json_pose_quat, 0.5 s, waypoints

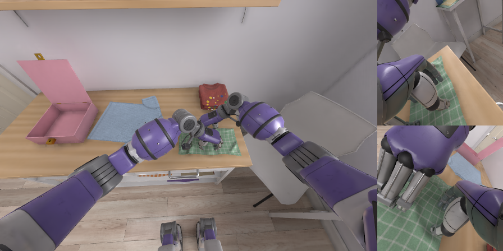R 494 -127 756, 0 2 -100, 5 100 2, 44, tips 15 17 124, 21 76 125, 4 76 125, -12 77 122. L 394 -122 775, 0 -2 -100, 5 100 -2, 44, tips 15 -17 124, 21 -76 125, 4 -76 125, -12 -77 121. Base. Head -5 55. Camera 156 -6 1308, 57 -5 -82, -9 -100 0
{"right": {"position": [0.494, -0.127, 0.756], "rotation": [0.001, 0.024, 1.000, 0.010], "gripper": 0.044, "thumb": [0.015, 0.017, 0.124], "index": [0.021, 0.076, 0.125], "middle": [0.004, 0.076, 0.125], "ring": [-0.012, 0.077, 0.122]}, "left": {"position": [0.394, -0.122, 0.775], "rotation": [0.001, -0.024, -1.000, 0.012], "gripper": 0.044, "thumb": [0.015, -0.017, 0.124], "index": [0.021, -0.076, 0.125], "middle": [0.004, -0.076, 0.125], "ring": [-0.012, -0.077, 0.121]}, "base": [0.000, 0.000, 0.000], "head": [-0.086, 0.961]}

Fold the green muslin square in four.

{"right": {"position": [0.495, -0.127, 0.754], "rotation": [0.001, 0.023, 1.000, 0.012], "thumb": [0.013, 0.016, 0.124], "index": [0.021, 0.077, 0.125], "ring": [-0.012, 0.076, 0.122]}, "left": {"position": [0.395, -0.125, 0.766], "rotation": [0.000, -0.024, -1.000, 0.013], "gripper": 0.043, "thumb": [0.015, -0.017, 0.125], "index": [0.021, -0.076, 0.126]}}
